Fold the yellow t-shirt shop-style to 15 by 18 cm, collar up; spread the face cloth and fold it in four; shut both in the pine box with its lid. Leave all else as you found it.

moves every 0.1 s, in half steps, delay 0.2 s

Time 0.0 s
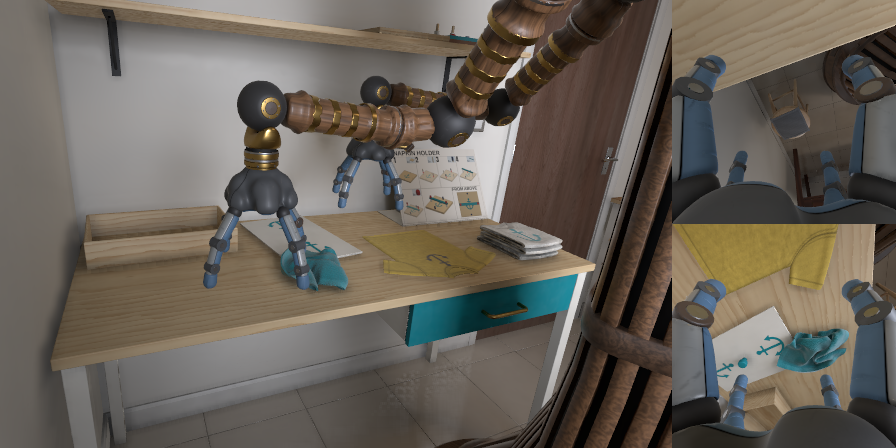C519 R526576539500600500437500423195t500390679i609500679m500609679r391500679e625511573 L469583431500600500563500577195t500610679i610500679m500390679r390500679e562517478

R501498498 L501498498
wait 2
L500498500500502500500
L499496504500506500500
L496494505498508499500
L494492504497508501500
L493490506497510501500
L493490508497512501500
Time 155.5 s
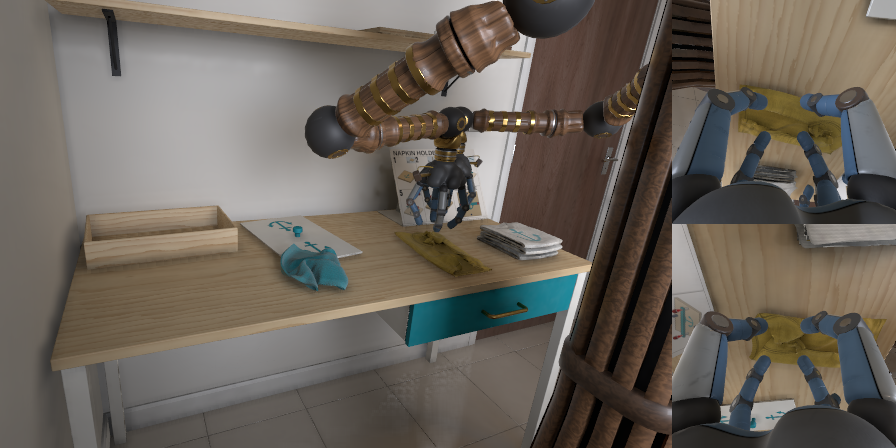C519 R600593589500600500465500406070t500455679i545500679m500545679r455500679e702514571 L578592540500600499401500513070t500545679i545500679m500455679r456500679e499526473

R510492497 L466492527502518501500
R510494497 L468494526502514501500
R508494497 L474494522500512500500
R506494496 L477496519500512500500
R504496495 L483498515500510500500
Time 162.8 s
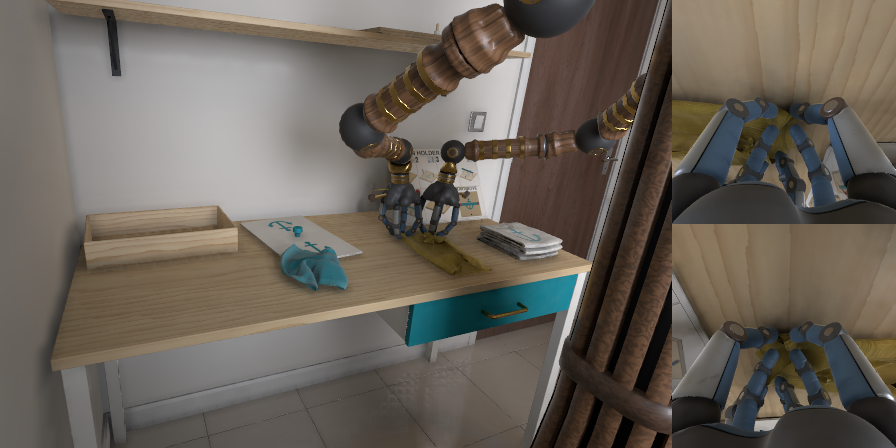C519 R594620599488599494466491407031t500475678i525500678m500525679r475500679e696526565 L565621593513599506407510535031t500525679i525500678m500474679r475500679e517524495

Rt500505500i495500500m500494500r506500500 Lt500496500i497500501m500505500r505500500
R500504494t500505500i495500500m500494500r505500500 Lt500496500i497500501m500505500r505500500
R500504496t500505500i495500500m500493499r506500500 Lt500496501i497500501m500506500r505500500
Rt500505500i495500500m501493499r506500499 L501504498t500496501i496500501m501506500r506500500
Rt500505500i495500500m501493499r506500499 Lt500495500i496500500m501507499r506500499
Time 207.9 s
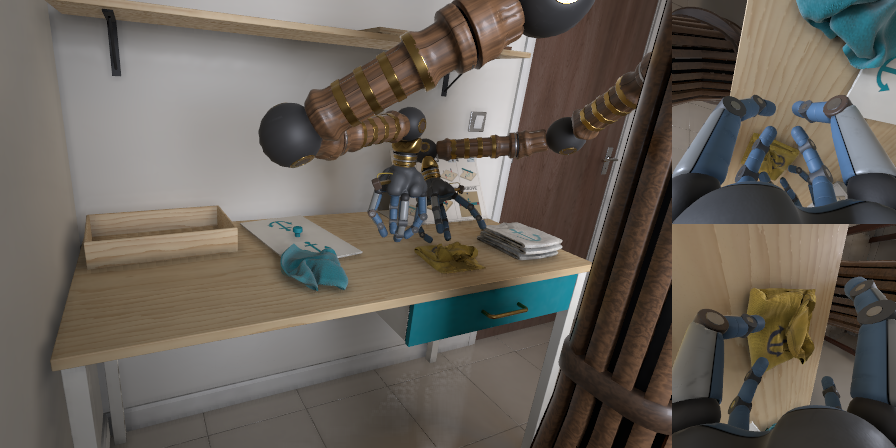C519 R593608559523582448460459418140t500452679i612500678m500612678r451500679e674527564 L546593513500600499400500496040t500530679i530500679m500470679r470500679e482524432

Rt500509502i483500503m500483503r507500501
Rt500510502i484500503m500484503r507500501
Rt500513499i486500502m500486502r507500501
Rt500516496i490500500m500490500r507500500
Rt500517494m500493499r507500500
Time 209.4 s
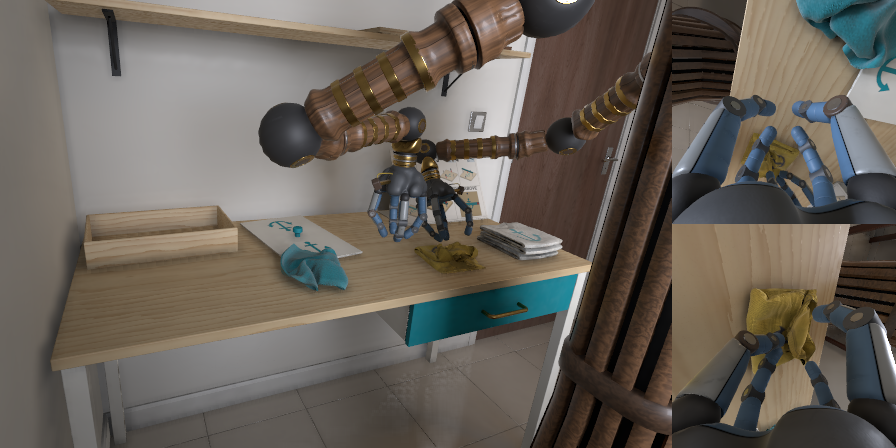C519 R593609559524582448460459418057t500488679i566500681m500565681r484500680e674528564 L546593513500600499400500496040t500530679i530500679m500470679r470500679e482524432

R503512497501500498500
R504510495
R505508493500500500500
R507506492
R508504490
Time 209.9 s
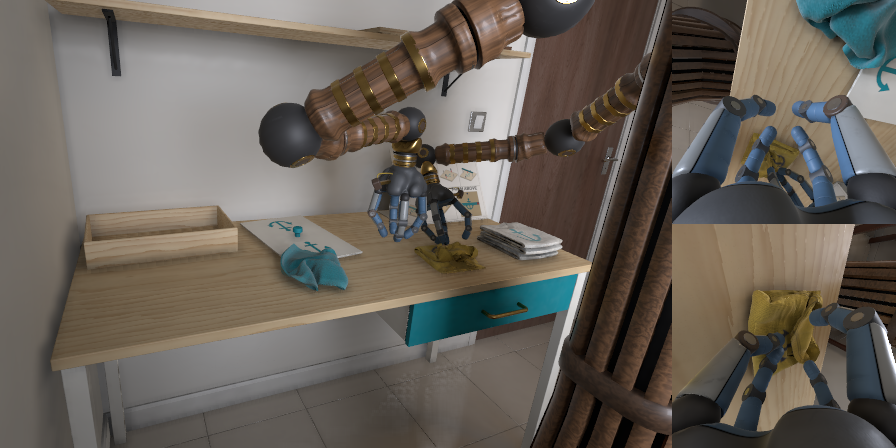C519 R593612558524582448460460418053t500488679i560500679m500561679r486500679e673529563 L546593513500600499400500496040t500530679i530500679m500470679r470500679e482524432

R508504486
R508502484
R508500486e504500501
R508498486e504498501
R508498486
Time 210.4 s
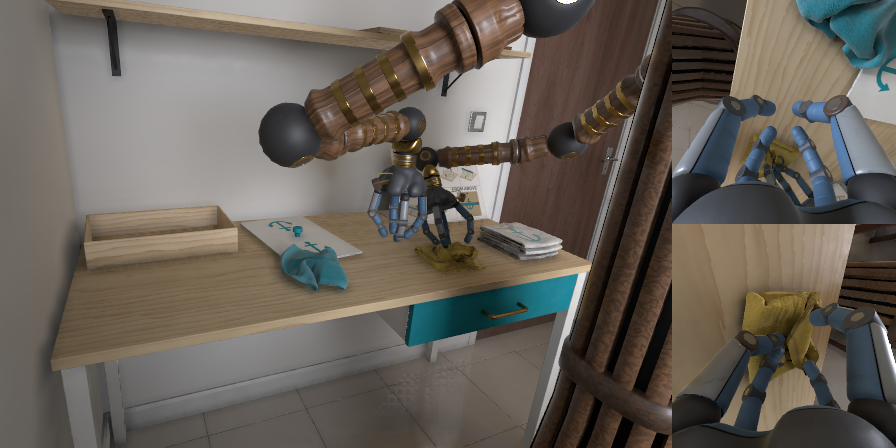C519 R595614555524582448460460418053t500488679i560500679m500560679r486500679e675531562 L546593513500600499400500496040t500530679i530500679m500470679r470500679e482524432

R509498488
R506498491
R505498493
hold
hold
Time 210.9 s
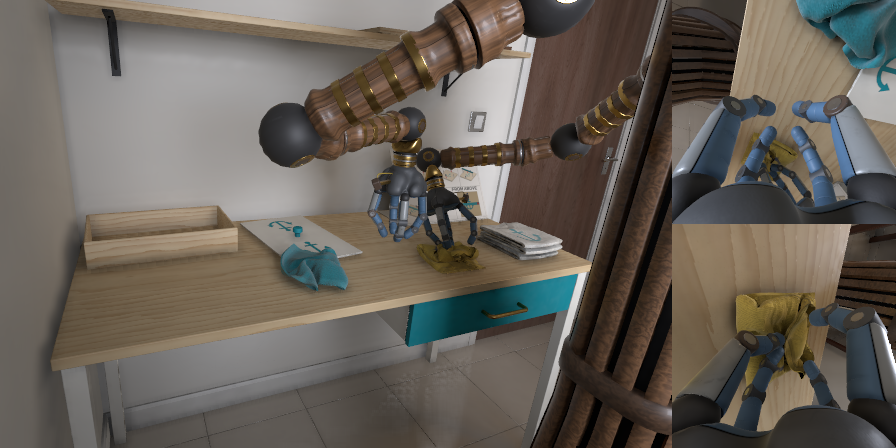C519 R596614552524582448460460418053t500488679i560500679m500560679r486500679e677531562 L546593513500600499400500496040t500530679i530500679m500470679r470500679e482524432

R503498499
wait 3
Ri494500502m500494502
hold
Ri494500502m500494502
Ri494500502m500493502
Ri493500502m500493502
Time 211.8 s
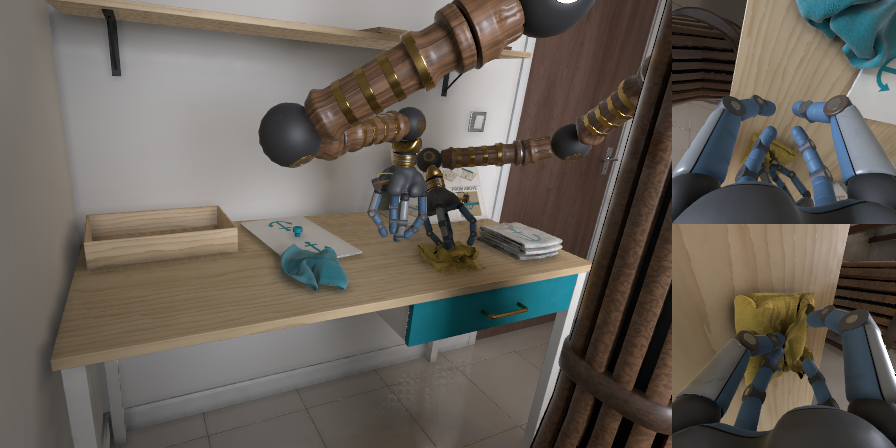C519 R596614552524582448460460418048t500488679i556500681m500556681r486500679e677531562 L546593513500600499400500496040t500530679i530500679m500470679r470500679e482524432

Ri493500501m500492501
Ri491500500m500490499
Ri490500499m500489498
Ri490500499m500489498
Ri489500499m500490499
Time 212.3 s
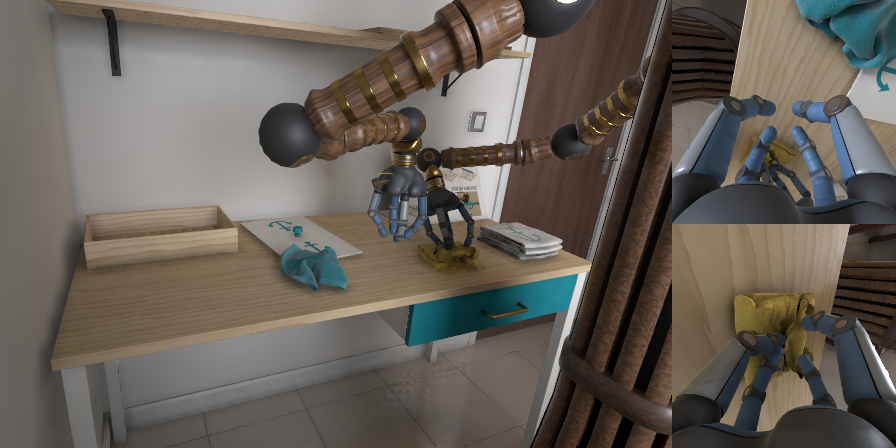C519 R596614552524582448460460418037t500488679i545500683m500544682r486500679e677531562 L546593513500600499400500496040t500530679i530500679m500470679r470500679e482524432

Ri489500498m500490498
Ri489500497m500490498
Rt500505499i491500498m500491499r506500498
Ri493500500m500493500
Ri493500500m500493500
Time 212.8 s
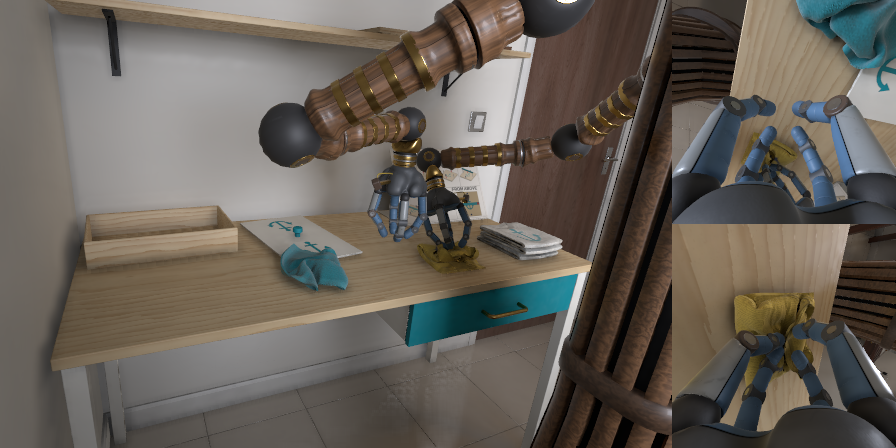C519 R596614552524582448460460418021t500488679i529500680m500529680r486500679e677531562 L546593513500600499400500496040t500530679i530500679m500470679r470500679e482524432

Ri492500499m500492499
Ri490500498m500490498
Ri490500497m500489496
Ri489500496m500489495
Ri489500495m500489495
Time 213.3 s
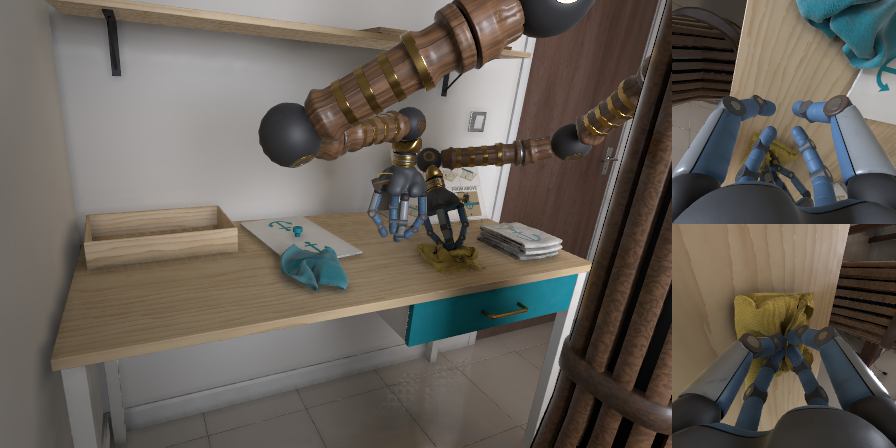C519 R596614552524582448460460418006t500491679i518500679m500517679r488502679e677531562 L546593513500600499400500496040t500530679i530500679m500470679r470500679e482524432

Ri488500494m500489495
Ri488500494m499489495
Ri488500494m500489494
hold
Ri488501493
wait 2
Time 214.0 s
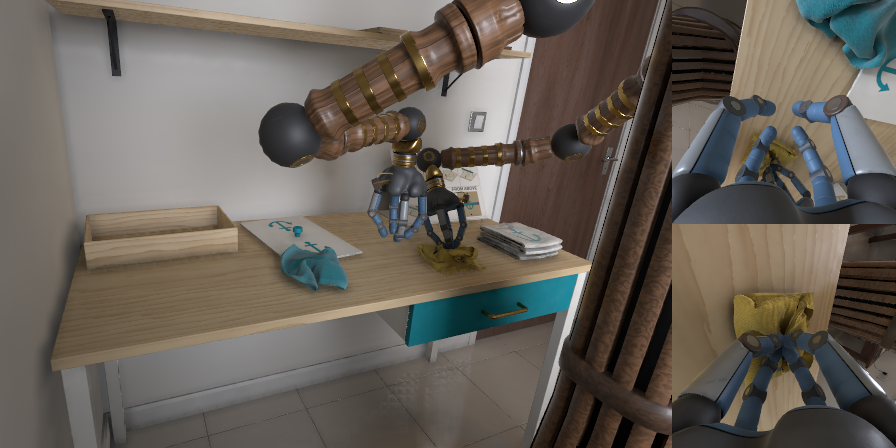C519 R596614552524582448460460418000t500489680i510499677m500509676r487500680e677531562 L546593513500600499400500496040t500530679i530500679m500470679r470500679e482524432

R503496499
R503494499
R503488497
R503484497
R503482497
R504482495501500503500
R507482492505500504500
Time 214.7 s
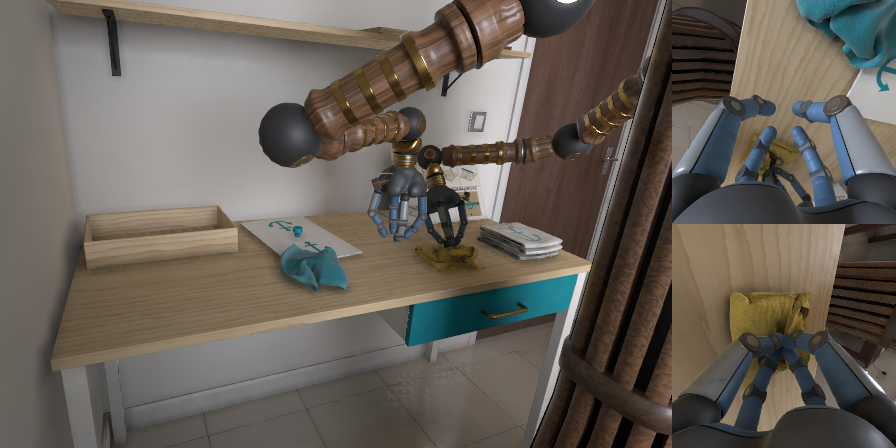C519 R596611552524582448460460418000t500489680i510499677m499509676r487500680e678531562 L546593513500600499400500496040t500530679i530500679m500470679r470500679e482524432

R508482490511500504500
R508482490515500506500
R510482487514500508500
R512484485514500508500e531494503
R510486485515500506500
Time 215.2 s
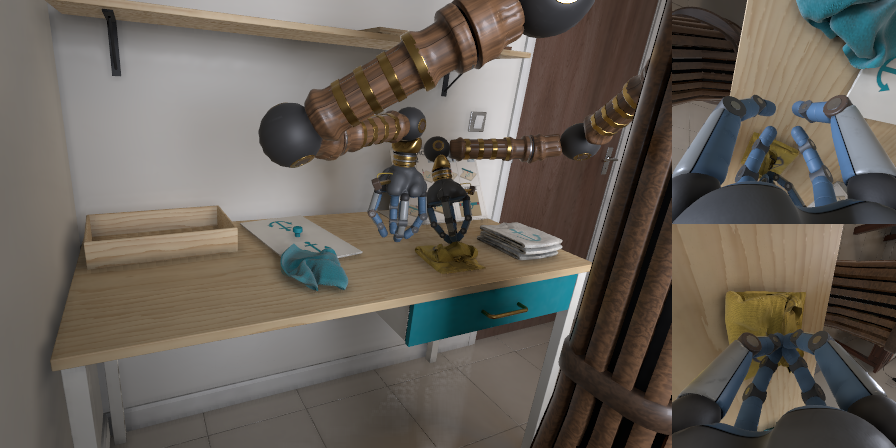C519 R598607550520587456461466414000t500489680i510499677m499509676r487500680e684531562 L546593513500600499400500496040t500530679i530500679m500470679r470500679e482524432

R510486485515500506500
R510490485510500506500
R508492490507500505500
R505496493504500501500
R503498497
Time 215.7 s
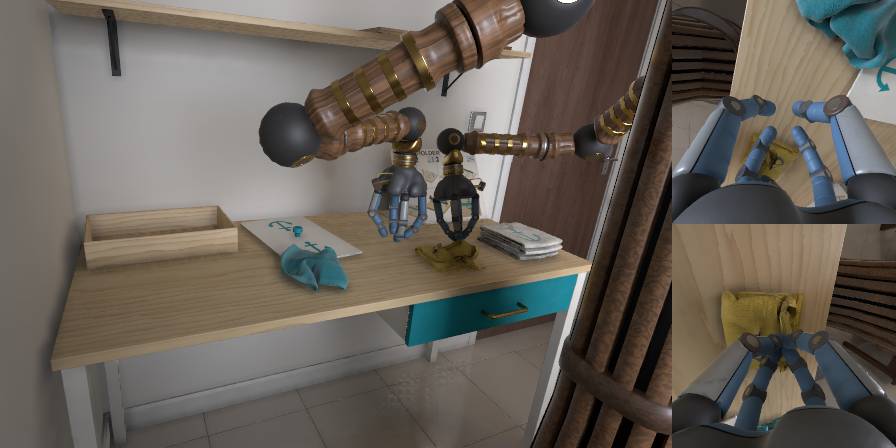C519 R600604546514593467463474411000t500489680i510499677m499509676r487500680e693530562 L546593513500600499400500496040t500530679i530500679m500470679r470500679e482524432

hold
hold
R503498499502500501500
hold
hold
hold
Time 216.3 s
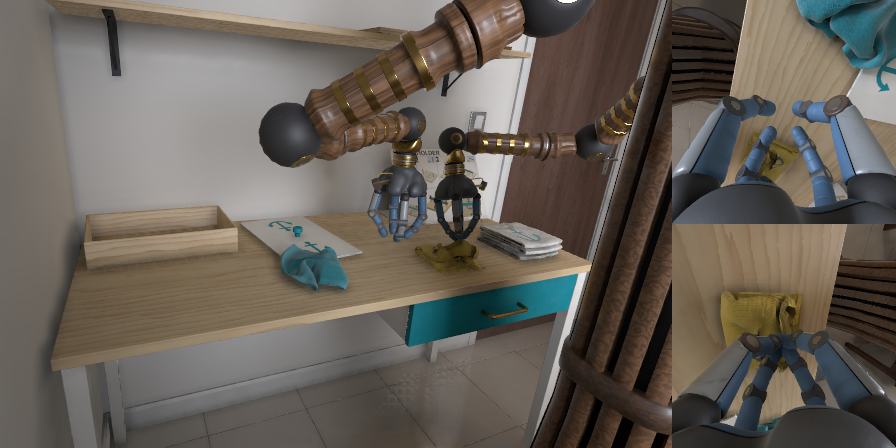C519 R600603546514594469463476410000t500489680i510499677m499509676r487500680e694530562 L546593513500600499400500496040t500530679i530500679m500470679r470500679e482524432

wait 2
R501498496
R504498495502500501500
R505498493506500502500
R506496491507500503500
R509496488509500504500
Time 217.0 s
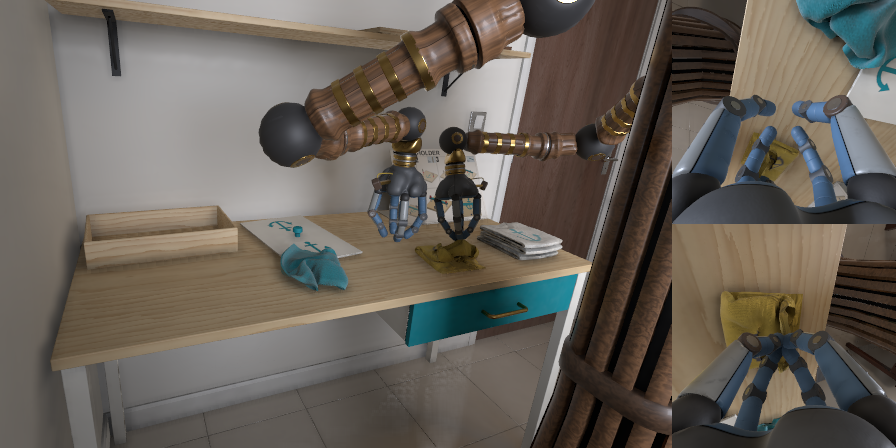C519 R600603546514594469463476410000t500489680i510499677m499509676r487500680e695530562 L546593513500600499400500496040t500530679i530500679m500470679r470500679e482524432

R510496485512498507500
R512496481514498508500
R514496480515500506500
R514498480517500507500
R514498480517500507500
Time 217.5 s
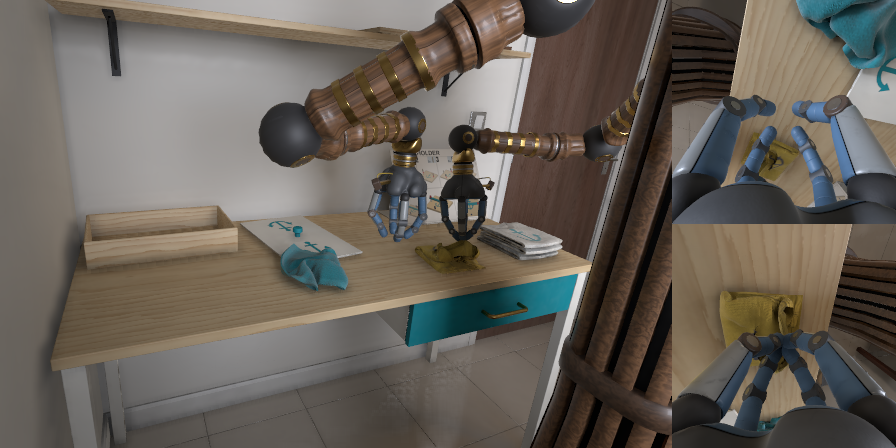C519 R602603543509597479465484408000t500489680i510499677m499509676r487500680e700531561 L546593513500600499400500496040t500530679i530500679m500470679r470500679e482524432

R515498478515500506500
R515498478514500508500
R515502478514500508500
R517506479515500506500
R518512477515500506500
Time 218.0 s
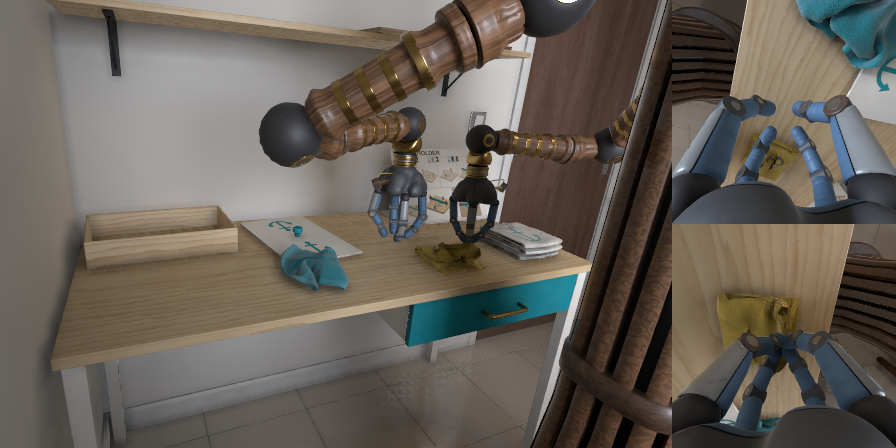C519 R605602538503600494465496406000t500489680i510499677m499509676r487499680e706532559 L546593513500600499400500496040t500530679i530500679m500470679r470500679e482524432

R518518477514500508500
R518522477514500508500
R518522477513500505500
R515522478513500505500
R512522481515500506500
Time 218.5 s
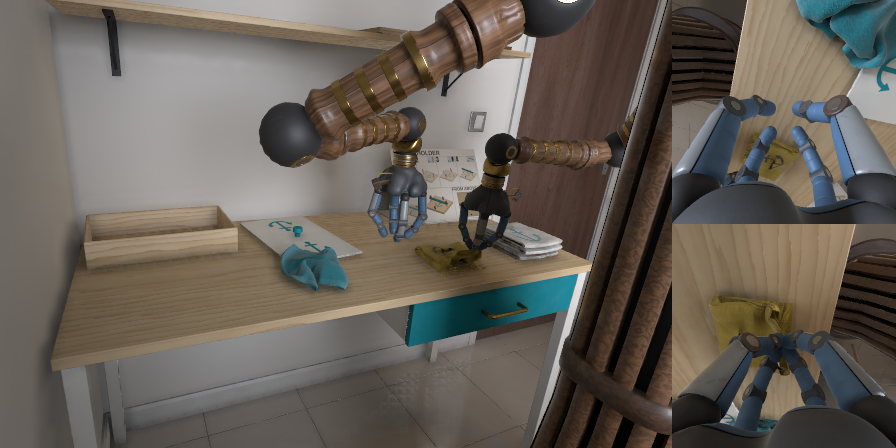C519 R610607533496600508465506406000t500489680i510499677m499509676r487499680e712533556 L546593513500600499400500496040t500530679i530500679m500470679r470500679e482524432

R511522483513500505500
R510520485511500504500
R508516490509500504500
R506512491505500504500
R505508493503500503500
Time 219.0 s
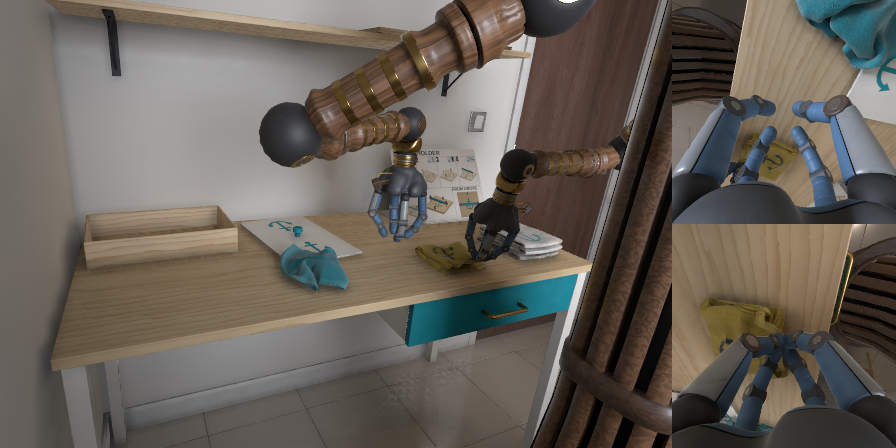C519 R613613528491597521465516408000t500489680i510499677m499509676r488499680e715535554 L546593513500600499400500496040t500530679i530500679m500470679r470500679e482524432

R503504497504500501500
hold
hold
hold
hold
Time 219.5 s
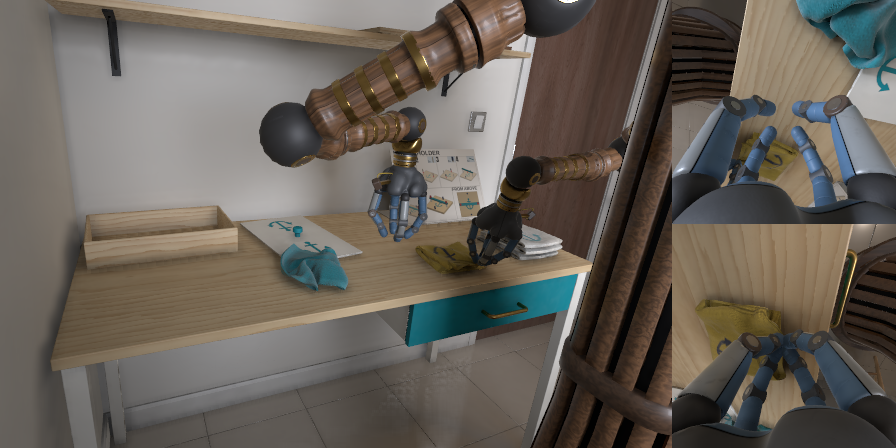C519 R613615527489596524464519408000t500489680i510499677m499509676r488499680e715536553 L546593513500600499400500496040t500530679i530500679m500470679r470500679e482524432

R503502499
R503506499
R501508498
R501506498498500499500
R501506496
R501504498
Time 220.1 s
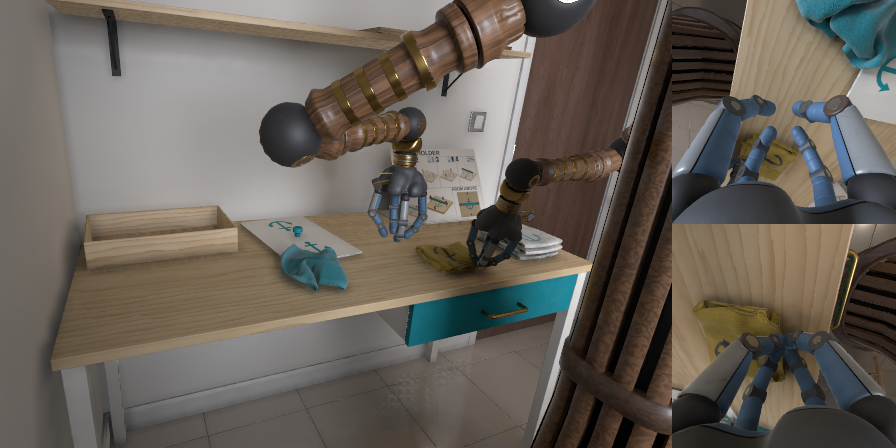C519 R613616527489596524464519408000t500489680i510499677m499509676r488499680e715536553 L546593513500600499400500496040t500530679i530500679m500470679r470500679e482524432

R501502498
hold
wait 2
Rt500499499i507501501m501507501r500501499
hold
hold
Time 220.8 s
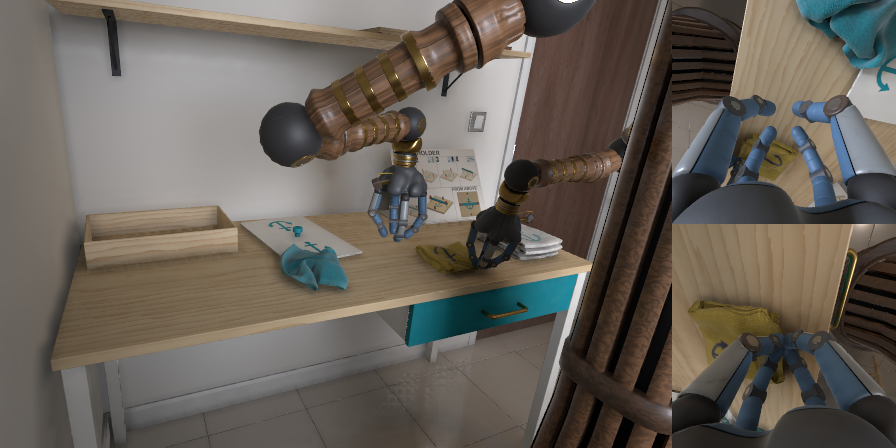C519 R613617527489597523464518408000t500489680i510499677m499509676r488499680e715537553 L546593513500600499400500496040t500530679i530500679m500470679r470500679e482524432

Ri507500500m500507500
Ri507500500m500507500
Ri507500500m500507500
Ri507500500m500507500
Ri507500500m500507500
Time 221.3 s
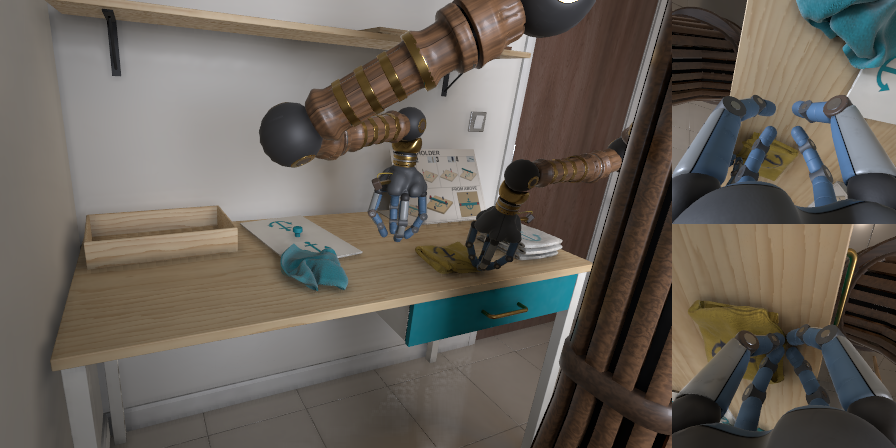C519 R613617527489597523464518408012t500488679i521500677m500519676r487500679e715537553 L546593513500600499400500496040t500530679i530500679m500470679r470500679e482524432

Ri507500500m500508500
Ri508500500m500509501
Ri509500501m500510502
Ri510500502m500511502
Ri510500502m500510502
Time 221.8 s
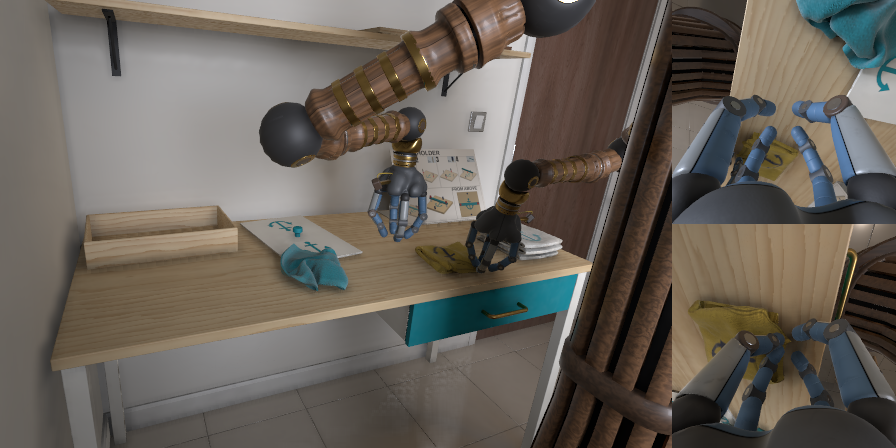C519 R613617527489597523464518408023t500488679i531500677m500531677r487500679e715537553 L546593513500600499400500496040t500530679i530500679m500470679r470500679e482524432

R503500497
R505500493498502499500
R506500490494502498500
R510500487493500495500
R511498483491500494500
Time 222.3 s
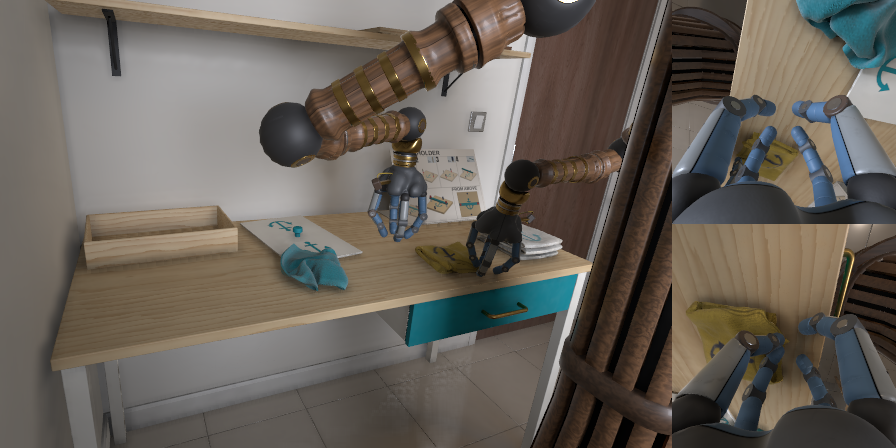C519 R614618526490597522464517408034t500488679i542500679m500542679r487500679e715537552 L546593513500600499400500496040t500530679i530500679m500470679r470500679e482524432

R512496481491500496500
R515488478
R515480478498500499500
R510474487496500499500
R505470498493500497500
